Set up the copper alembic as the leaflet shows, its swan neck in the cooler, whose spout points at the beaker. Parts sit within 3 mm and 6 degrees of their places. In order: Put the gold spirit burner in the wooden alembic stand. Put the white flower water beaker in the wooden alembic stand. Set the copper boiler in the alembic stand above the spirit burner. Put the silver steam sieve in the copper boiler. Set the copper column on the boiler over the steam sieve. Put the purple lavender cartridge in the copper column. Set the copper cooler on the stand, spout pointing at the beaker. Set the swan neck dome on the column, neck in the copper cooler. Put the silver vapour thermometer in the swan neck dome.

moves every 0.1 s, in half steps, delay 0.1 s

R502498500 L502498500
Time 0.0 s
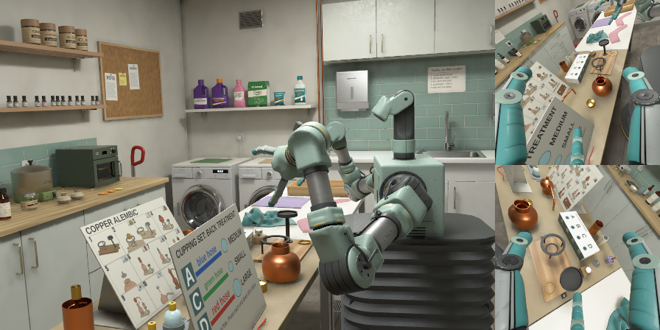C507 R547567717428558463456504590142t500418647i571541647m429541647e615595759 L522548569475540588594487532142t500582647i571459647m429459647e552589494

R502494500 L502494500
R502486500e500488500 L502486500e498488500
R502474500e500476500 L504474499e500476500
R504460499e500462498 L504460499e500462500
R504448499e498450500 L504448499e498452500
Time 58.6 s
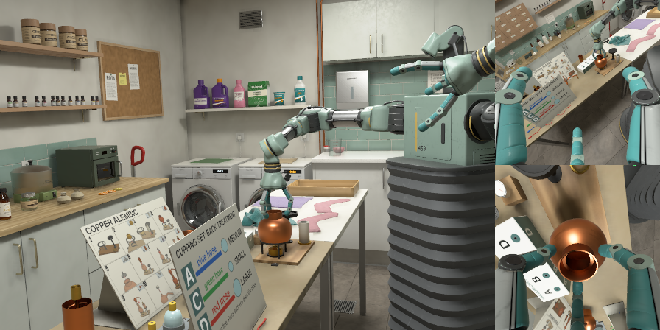C507 R523600686500600500534500406073t500455647i539522646m462522646e567519738 L603502542434540564564486575142t500582647i571459647m429459647e668542492

R504450513503508518500t500512500i490494500m510494500
R504448524504510528500t500512500i490494500
R505452534507516540500t500512500i490494500m510494500
R507462542508520550500t500512500i490494500m510494500
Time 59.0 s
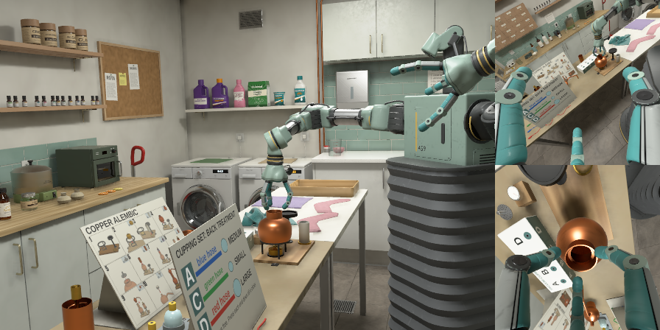C507 R523592689488599502529506404052t500467647i530517646m470518646e572517744 L603502542434540564564486575142t500582647i571459647m429459647e668542492

R507472548507522556500t500505500i491495500m509495500
R506478550504522561500t500505500i496498500m504498500
R506486552503522563500t500502500
R506492552501520562500t500508497i494496497m506496497
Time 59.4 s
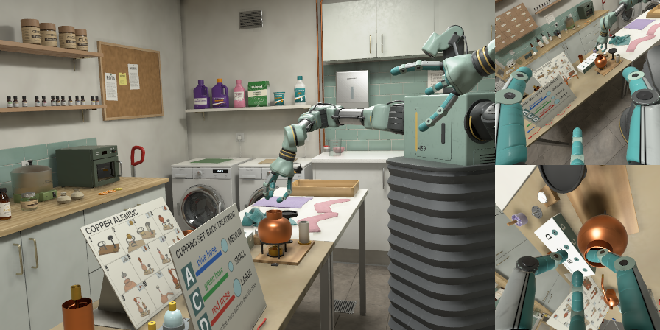C507 R523587698456590509512516402033t500476647i521512646m478513646e582519754 L604502542434540564564486575142t500582647i571459647m429459647e668542492

R505496548499518556500t500501500i498499500m502499500
R503498543499514550500t500504498i495497498m505497498
R502500531498510538500t500507497i490495496m510494496
R504500522499508527500t500498501i502501501m498501501
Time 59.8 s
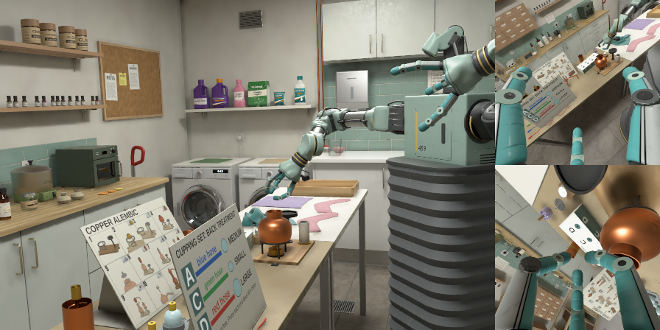C507 R522586706431571515496517402023t500480645i517510645m483510645e590524759 L603501542434540564564486575142t500582647i571459647m429459647e668542492

hold
hold
R501496502501500502500
Rt500499500
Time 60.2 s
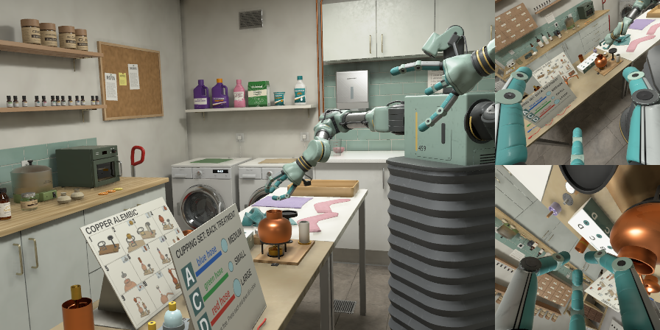C507 R522586708425564516492516402029t500478647i520511646m480512646e591524760 L603502542434540564564486575142t500582647i571459647m429459647e668542492

hold
B501499500
B506495500
B517486500
B529476500
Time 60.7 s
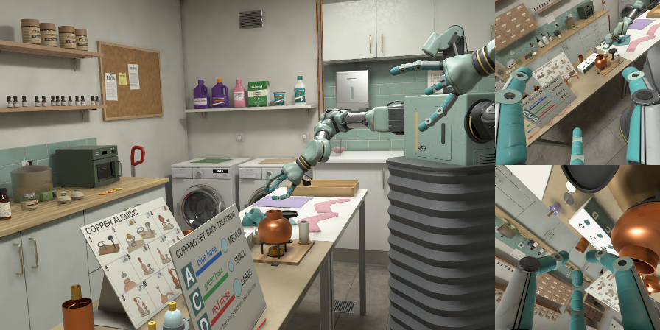C507 R522586708425564516492516402030t500477646i520511646m480512646e587524761 L603501542434540564564487575142t500582647i571459647m429459647e664542494

B539468500
B545463499
B546462499
B543465499
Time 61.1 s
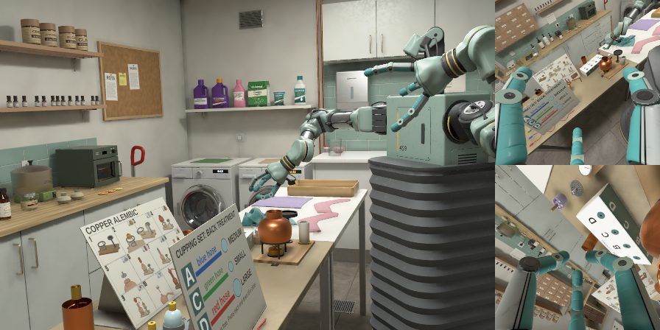C507 R501587716425564516492516402030t500477646i520511646m480512646e567524769 L581502549434541564564486575142t500582647i571459647m429459647e642542501

B535472500
B524480500
B511491500
hold
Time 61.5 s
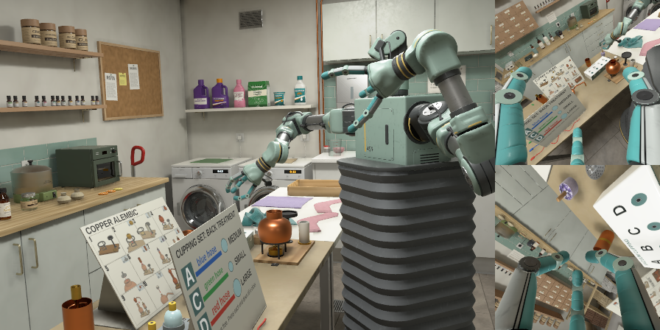C507 R484587722426565516492516402030t500477646i520511646m480512646e554524774 L564502556435541564565486575142t500582647i571459647m429459647e631542506

hold
hold
hold
hold
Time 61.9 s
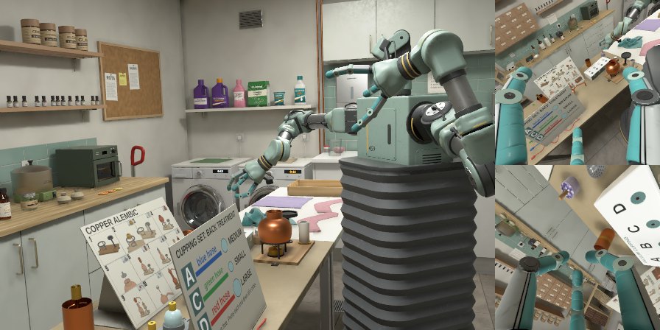C507 R487585721425564516492516402030t500477646i520511646m480512646e554524773 L568501554434540564565487575142t500582647i571459647m429459647e630542505

hold
hold
L509496502
hold
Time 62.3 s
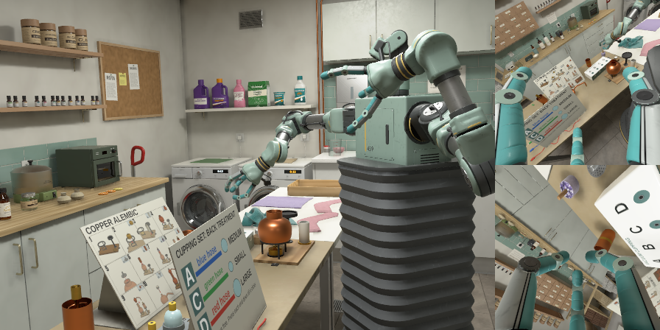C507 R485587721425565516492516402030t500477646i520511646m480512646e554524773 L565502555434541564565486575142t500582647i571459647m429459647e630542505

hold
hold
R500512508498502499500
R499528517495506497500 L501498502
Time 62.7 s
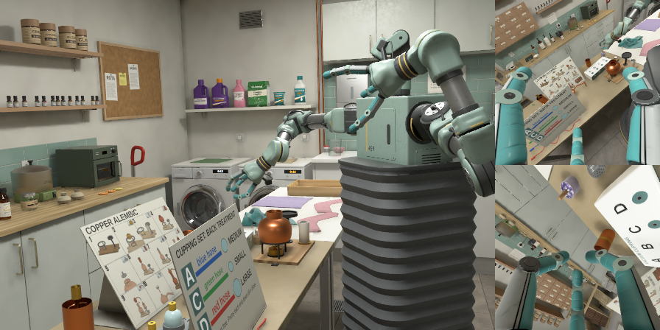C507 R485586721425564516492516402030t500477646i520511646m480512646e554524773 L566501555434540564565486575142t500582647i571459647m429459647e630542505

R501552533489510491500
R500572544484514486500
R499588556478518475500
R498596559475520463500
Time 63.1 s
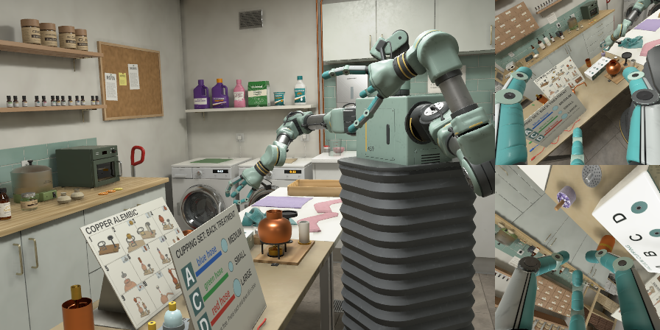C507 R485596727430570516487510401030t500477646i520511646m480512646e556526774 L566501555434540564565486575142t500582647i571459647m429459647e630542505

R495588555476520451500
R495576549474520443500
R493564541475518439500
R494556537476516436500
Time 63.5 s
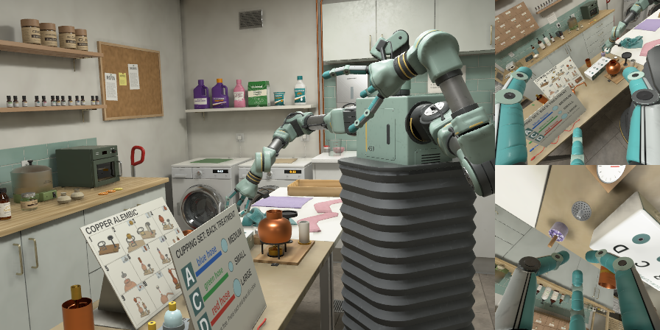C507 R485613736456589512476501403030t500477646i520511646m480512646e553526773 L566501555434540564565486575142t500582647i571459647m429459647e630542505

R494548531479514439500
R494540524481512447500
R499530517487510460500e444510455
R501520512490506472500e456504462
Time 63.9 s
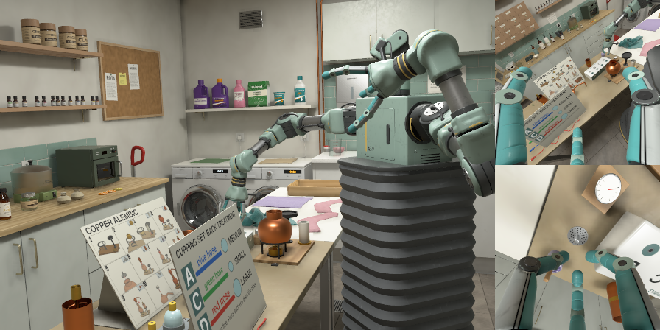C507 R484622742490599503468500405030t500477646i520511646m480512646e544527765 L566501555434540564565486575142t500582647i571459647m429459647e630542505

R502508506496504485500e475502476
hold
hold
R504498501500500500500
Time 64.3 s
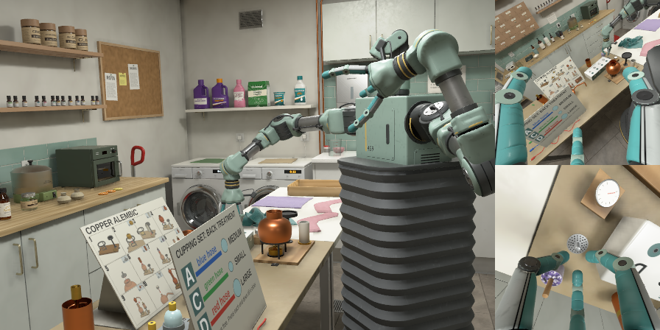C507 R484624743500600500465500406030t500477646i520511646m480512646e541528763 L566501555434540564565486575142t500582647i571459647m429459647e630541505

hold
hold
R502504499
R502512501
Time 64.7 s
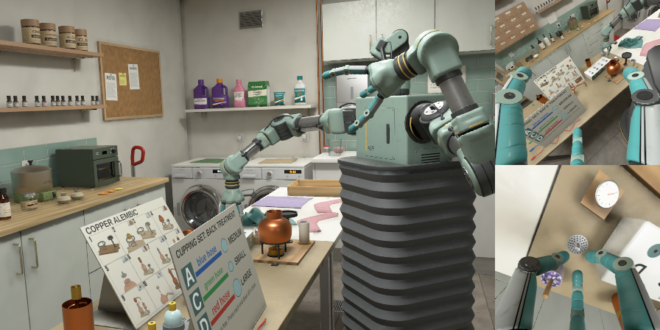C507 R484624743500600500465500406030t500477646i520511646m480512646e541528763 L566501555434540564565486575142t500582647i571459647m429459647e630542505

R502522501
R502532501t500504500i497499500m503498500
R504540499t500505500i496498500m504498500
R502544499m504498500
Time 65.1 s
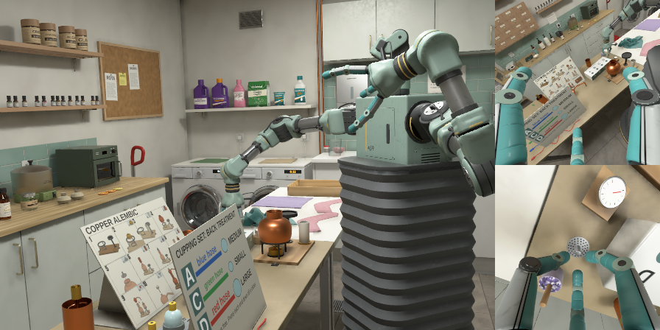C507 R484630743500600500465500406025t500480646i518510646m482510646e539530761 L566501555434540564565486575142t500582647i571459647m429459647e630542505

R502540499t500502499i497498499m503498499
R502532499t500506498i492496497m508495497
R502520499t500502499i498499499m502499499
R502512501t500505498i494497497m506497497
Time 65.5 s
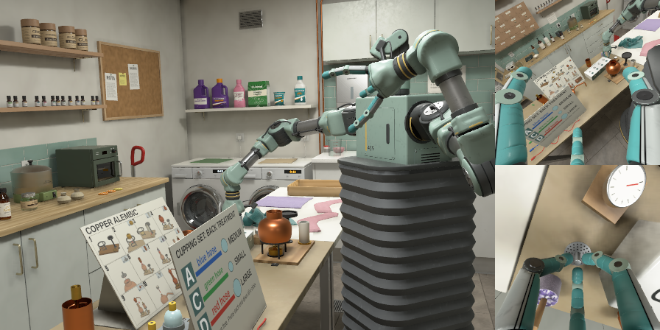C507 R484636743500600500466500406013t500485645i512507645m488507645e538534759 L566501555434540564565486575142t500582647i571459647m429459647e630542505

Rt500497502i503502502m497502502
R504500499
hold
Rt500503500i498499501m502499501
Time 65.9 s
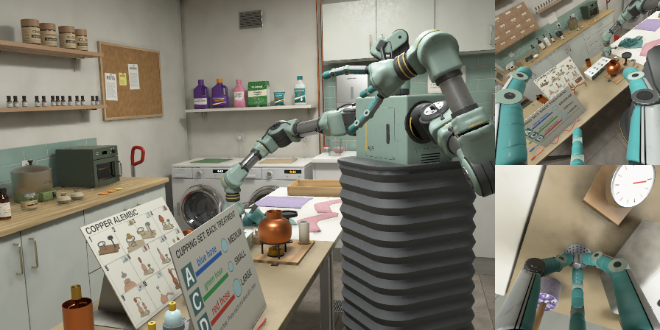C507 R484637743500600500465500406018t500483647i515509646m485509646e538534758 L566501555434540564565486575142t500582647i571459647m429459647e630542505

Rt500506499i496498500m504498500
Rt500506500i496497500m504497500
Rt500505500i496497500m504497500
Rt500499500i496497500m500499500
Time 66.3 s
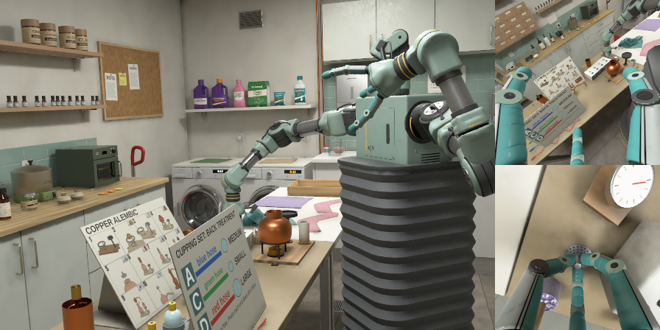C507 R484637743500600500465500406009t500488647i511507647m489507647e538534759 L566501555434540564565486575142t500582647i571459647m429459647e630542505

Rt500503499i496498498m504498498
Rt500508496i491495494m510494494
Rt500511495i489494493m513493493
hold
Rt500509495
hold
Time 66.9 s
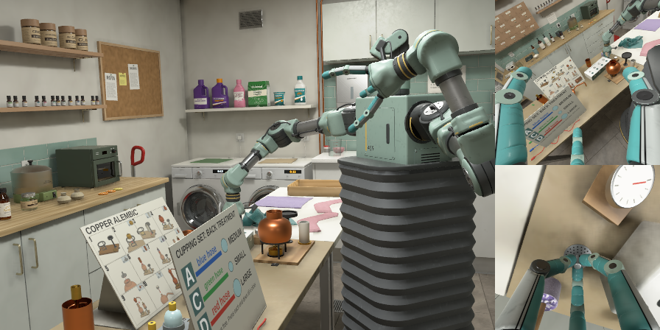C507 R484637743500600500465500406007t500489646i510506646m490506646e538534759 L566501555434540564565486575142t500582647i571459647m429459647e630542505

hold
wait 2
R500496500
hold
R501496498
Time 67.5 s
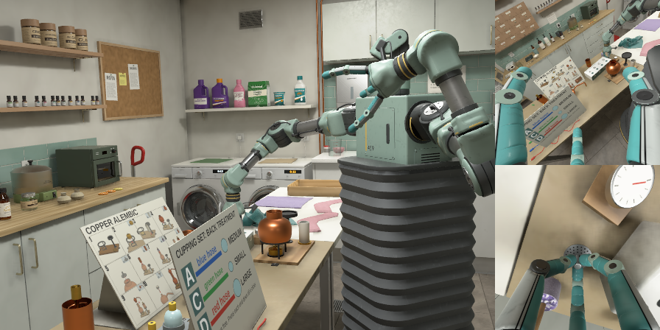C507 R484637743500600500465500406007t500489646i510506646m490506646e538534758 L566501555434540564565486575142t500582647i571459647m429459647e630542505

hold
hold
hold
R502490501
R502482499
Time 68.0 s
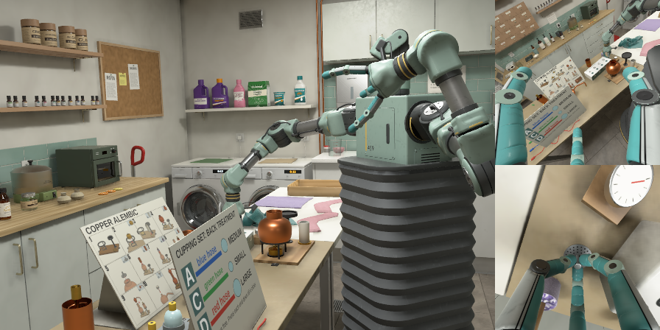C507 R484637743500600500465500406007t500489646i510506646m490506646e538534758 L566501555434540564565486575142t500582647i571459647m429459647e630542505

R506464498500496500500
R509444495500490500500
R517414493500480500500
R522390490500472500500
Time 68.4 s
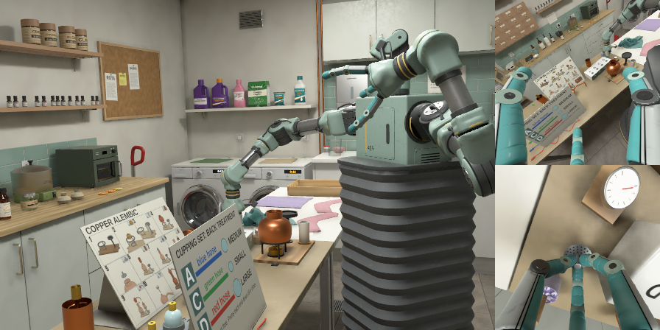C507 R485631742500600500469500405007t500489646i510506646m490506646e540530762 L566501555434540564565486575142t500582647i571459647m429459647e630542505

R531370485500462500500
R536360482500456500500t500509495i488492492m513492492
R540356479500450500500t500511494i487491491m514491491
R540354479499448498500t500512494i485491490m516490490
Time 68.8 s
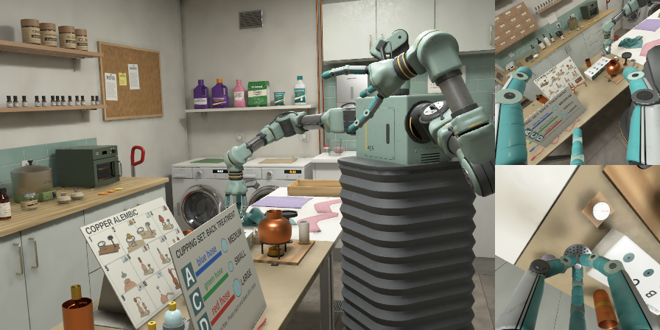C507 R490609740499600500491500400007t500489646i510506646m490506646e550523770 L566501555434540564565487575142t500582647i571459647m429459647e630542505

R540356479499448498500
R541362474499448498500
R545382460501448498500
R549410445501446498500
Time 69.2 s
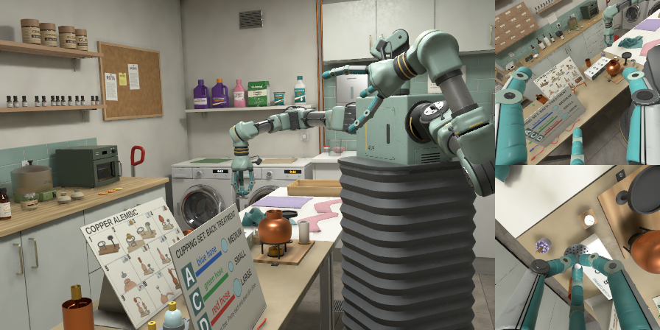C507 R496585736499600500522500402006t500489646i510505646m490505646e556519775 L566501555434540564565486575142t500582647i571459647m429459647e630542505

R553450421501448498500
R556484401499448498500e474484480
R561514383499448498500e457480471
R563530375499448498500e444482462
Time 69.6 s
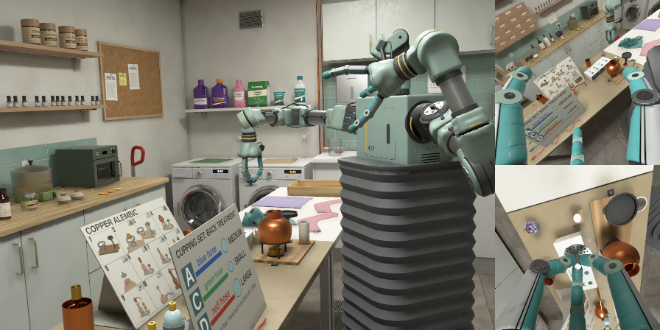C507 R505577722500600500551500414006t500489646i510505646m490506646e553517772 L566501555434540564565487575142t500582647i571459647m429459647e630542505

R565536370500448500500
R564538372498450501500
R559536384498454501500
R551532401498460499500
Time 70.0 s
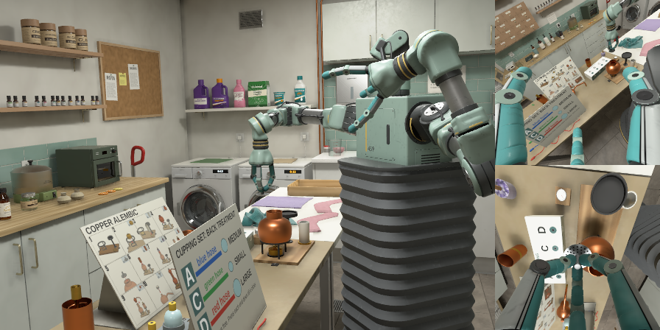C507 R516583700499600501575501434006t500489646i510505646m490505646e541515763 L566501555434540564565486575142t500582647i571459647m429459647e630542505

R539522425498470499500
R527514449498480499500
R515506473
R509502489500496500500
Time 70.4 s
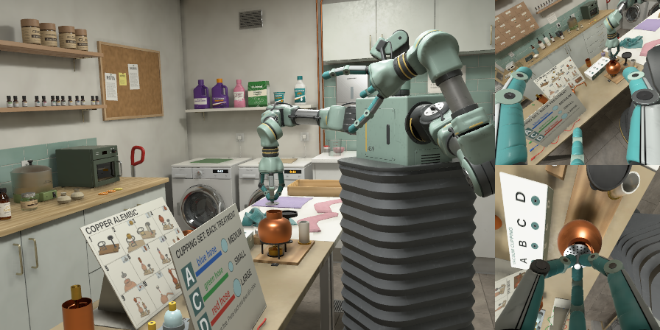C507 R523588687500600500586500449006t500489646i510505646m490505646e533515755 L566502555434540564565486575142t500582647i571459647m429459647e630542505

hold
hold
hold
hold
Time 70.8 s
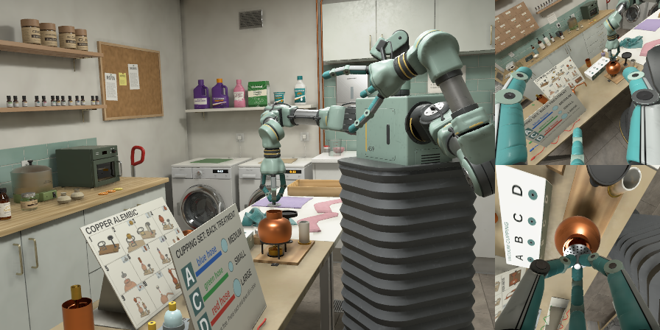C507 R523588686500600500586500449006t500489646i510505646m490505646e533515754 L566502555434540564565486575142t500582647i571459647m429459647e630542505

hold
R501498502
hold
R501498504
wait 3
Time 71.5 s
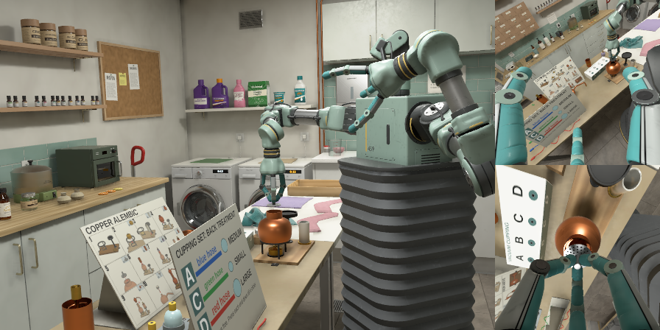C507 R523588686500600500586500449006t500489646i510505646m490505646e533515755 L566501555434540564565486575142t500582647i571459647m429459647e630542505

R502500499
R502506499498500501500
R502512501
R501518502
R503522503498500501500
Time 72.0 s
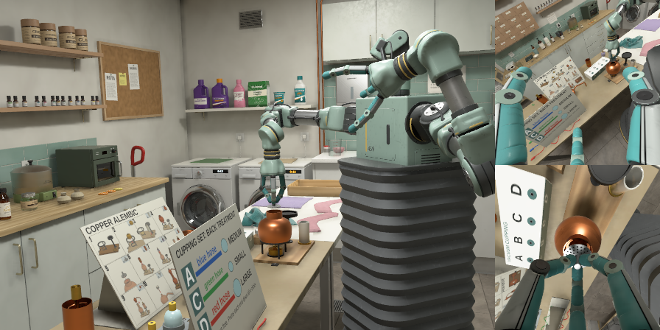C507 R523590686500600499586500449006t500489646i510505646m490505646e533517755 L566502555434540564565486575142t500582647i571459647m429459647e630542505

R502524501
R502524501498500501500
R501524502
R502520501
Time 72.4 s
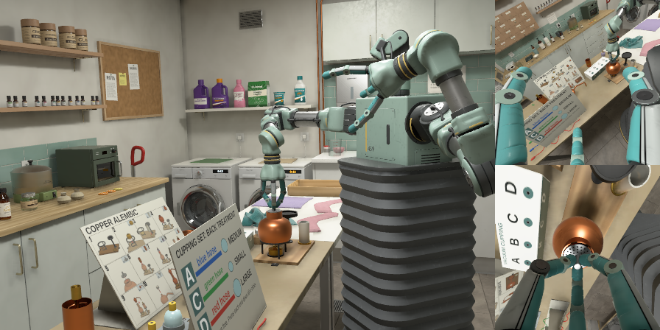C507 R523595686500600499586499449006t500489646i510505646m490505646e533519755 L566501555434540564565486575142t500582647i571459647m429459647e630542505

R502518501
R502512501
hold
R502502501
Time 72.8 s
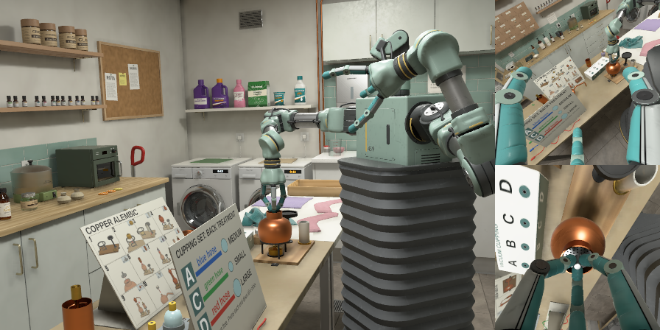C507 R523598686500600499586499449006t500489646i510505646m490505646e533521755 L566501555434540564565486575142t500582647i571459647m429459647e630542505

hold
hold
hold
Rt500510495i489493494m512493493
Rt500503498i496498498m504498498
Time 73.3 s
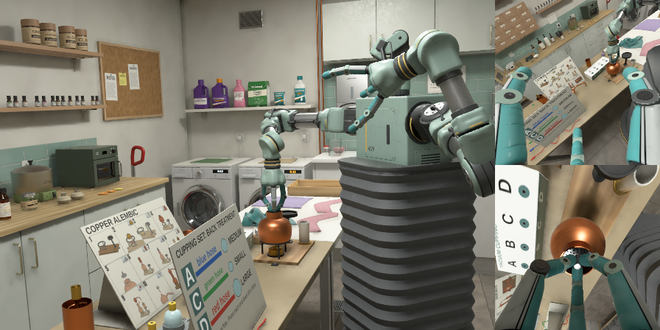C507 R523598686500600499586499449006t500489646i510505646m490506646e533521755 L566501555434540564565486575142t500582647i571459647m429459647e630542505

Rt500499500i501500500m499500500
Rt500498500i502501500m498501500
Rt500497500i502502500m497501500
Rt500496500i503502500m497502500
hold
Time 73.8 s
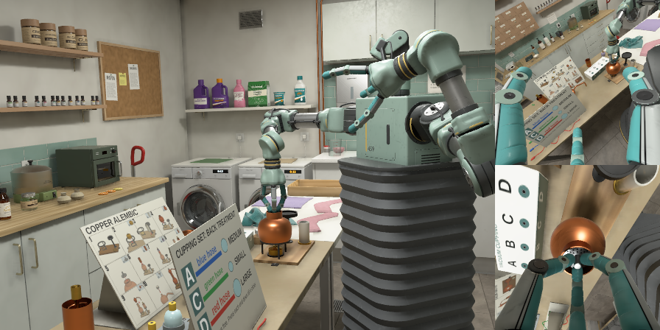C507 R523598686500600499586499449013t500486646i512507646m487507647e533521755 L566501555434540564565486575142t500582647i571459647m429459647e630542505

Ri502501500
Rt500498500i502501500m499501500
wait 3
R502490501
R501482502
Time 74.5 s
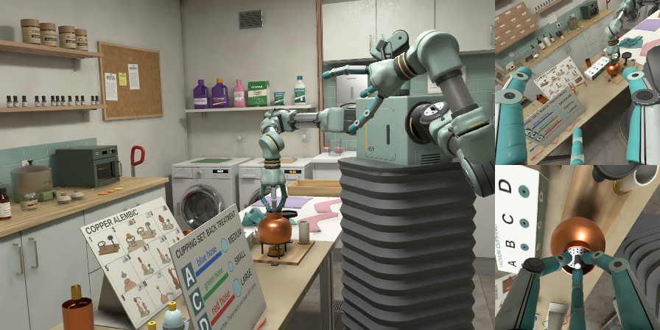C507 R523598686500600499586499449020t500482646i515509647m485509647e533521755 L566502555434540564565486575142t500582647i571459647m429459647e630542505

R494466502499502504500
R487454504498506509500t500496500i504502500m496502500
R469444509497514518500t500488500i511506500m489507500
R452444513495522526500t500480500i518510500m482510500
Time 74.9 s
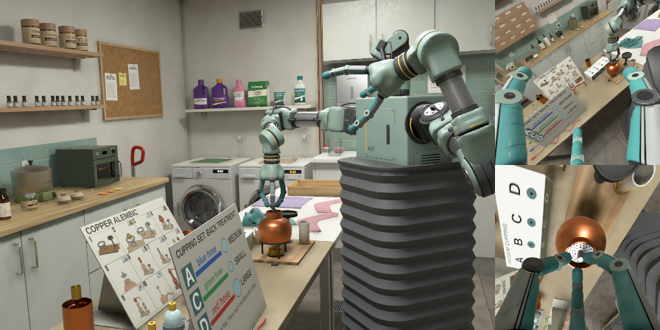C507 R520591687495600498584503447029t500477647i519511646m481511647e534518756 L566502555434540564565486575142t500582647i571459647m429459647e630542505

R428456518494530539500t500476500i522513500m478513500
R412470520490536546500
R399484524487540551500t500491500
R391494526483542550500
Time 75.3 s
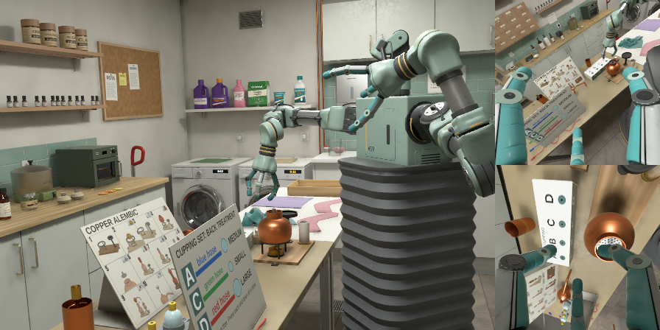C507 R505585690470595496569519430076t500454647i540523647m460523647e538518760 L566501555434540564565486575142t500582647i571459647m429459647e630542505

R385500526479542545500
R379504527477542537500e503518503
R376514526475544522500e490512493
R375528527472544506500
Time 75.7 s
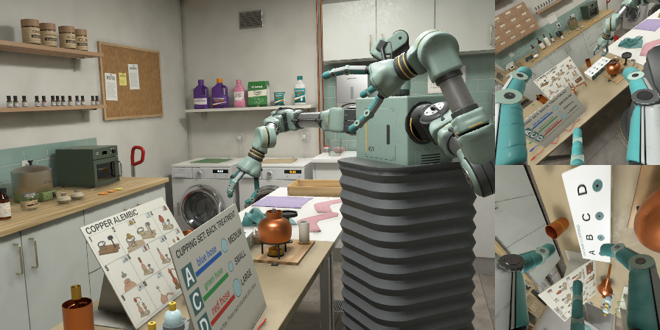C507 R484585694448585495544522413078t500453647i541524646m459524647e539521761 L566501555434540564565486575142t500582647i571459647m429459647e630542505

R378544526472544489500
R384558524474544474500
R394564523478542465500
R402564519481542460500
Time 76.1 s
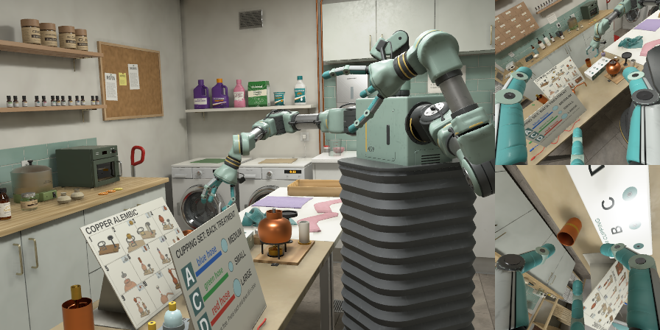C507 R463595698458591495520503402078t500453647i541524646m459524647e532523753 L566501555434540564565486575142t500582647i571459647m429459647e630542505

R414560518485538461500
R423552515486534464500
R439542513490528472500
R455530508492522479500
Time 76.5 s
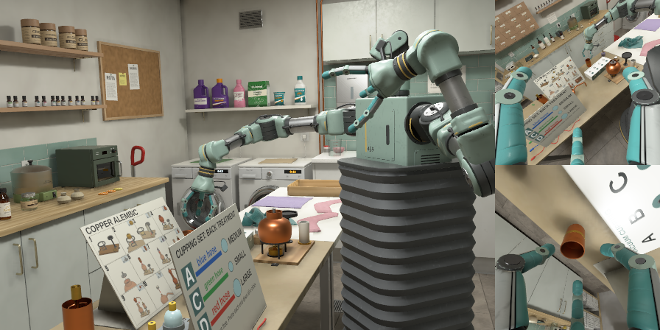C507 R449606701479597493499493400078t500453647i541524646m459524647e522528737 L566502555434540564565486575142t500582647i571459647m429459647e630542505

R472518506496514487500
hold
hold
hold
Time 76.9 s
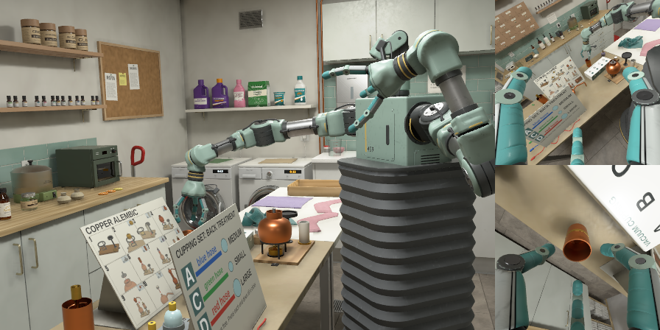C507 R445608701484598493492491401078t500453647i541524646m459524647e519531730 L566502555434540564565486575142t500582647i571459647m429459647e630542505

hold
R502498501
hold
R502504501
R500510500
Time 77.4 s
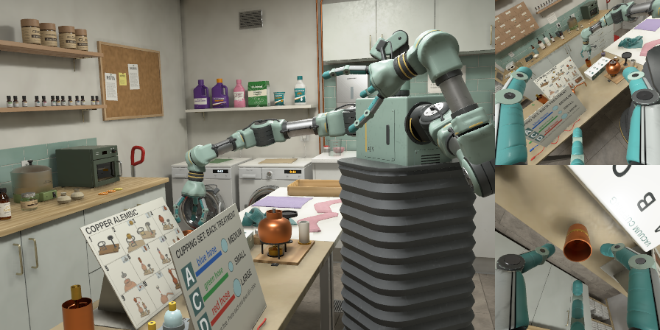C507 R445609701484598493492491401078t500453647i541524646m459524647e519531730 L566502555434540564565486575142t500582647i571459647m429459647e630542505

R500522500
R498530499t500501500
R498540499t500505499i494496499m506496499
R495544497t500502500i498499500m502499500
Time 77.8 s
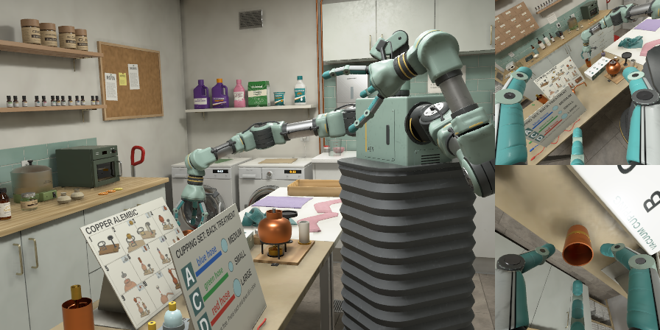C507 R444614701484598493492492401076t500455647i540523646m460523646e518535727 L566501555434540564565486575142t500582647i571459647m429459647e630542505

R497540497t500507499i492495499m508495499
R498530501t500499500i501501500m499501500
R499518498
R501510502
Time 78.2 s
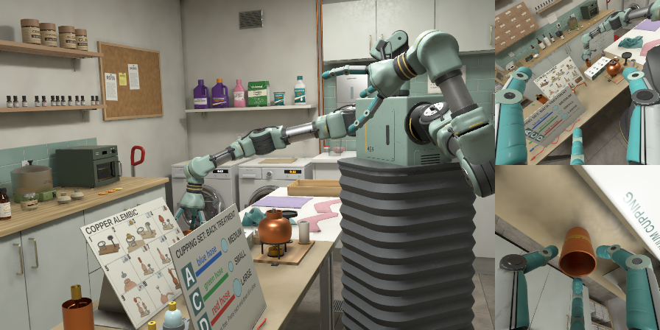C507 R443620700484598493492492401070t500456646i537522646m463522646e517539723 L566502555434540564565486575142t500582647i571459647m429459647e630542505

R502504499i502501501
hold
hold
Rt500504500i496498500m503498500
Rt500512501i490494500m510494501
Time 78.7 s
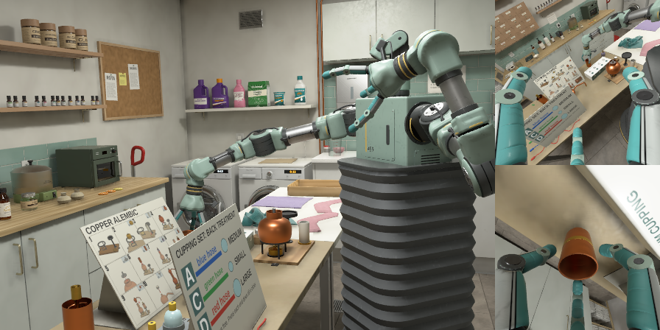C507 R443621700484598493492491401074t500455646i539523647m462523646e517540723 L566501555434540564565486575142t500582647i571459647m429459647e630542505

Ri490494500
Rt500504500i496498500m503498500
Rt500509497i488493496m511493496
Rt500522491i472484487m527484487
